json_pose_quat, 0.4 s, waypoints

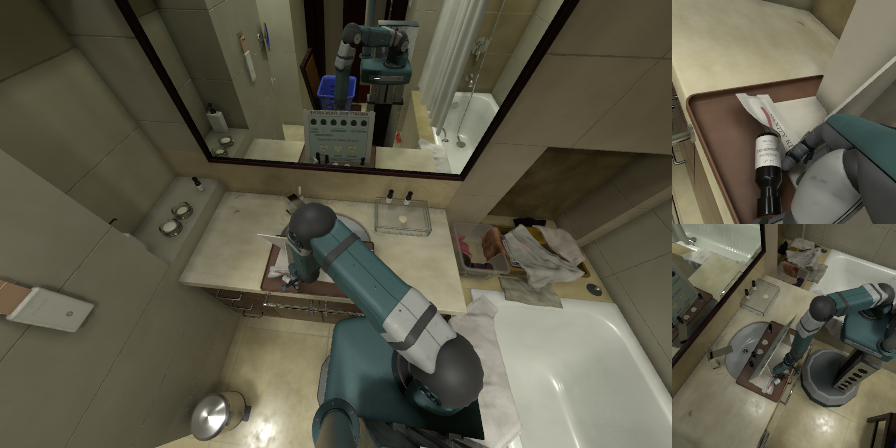R 336 411 813, -25 9 -96, 83 53 -17, 37, tips 15 11 124, 15 82 125, 6 44 74. Base. Head 8 55. Camera 12 183 1754, 57 8 -82, 14 -99 0
{"arm": {"position": [0.336, 0.411, 0.813], "rotation": [0.134, -0.483, -0.865, 0.022], "gripper": 0.037, "thumb": [0.015, 0.011, 0.124], "index": [0.015, 0.082, 0.125], "middle": [0.006, 0.044, 0.074]}, "base": [0.000, 0.000, 0.000], "head": [0.140, 0.959]}

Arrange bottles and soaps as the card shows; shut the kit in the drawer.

{"arm": {"position": [0.336, 0.409, 0.810], "rotation": [0.109, -0.452, -0.885, -0.017], "gripper": 0.038, "thumb": [0.015, 0.010, 0.124], "index": [0.015, 0.082, 0.126], "middle": [0.006, 0.044, 0.075]}, "head": [0.140, 0.957]}
